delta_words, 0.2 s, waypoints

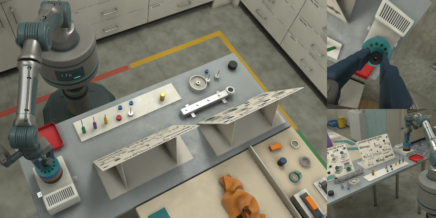R -359 1262 457, 0 100 0, -73 0 -68, 30. Base. Camera 1444, 8 86 50, 100 -9 0

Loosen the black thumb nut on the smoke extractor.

R right 7 up 1 near 3 ccw 30 close 30 B500500500
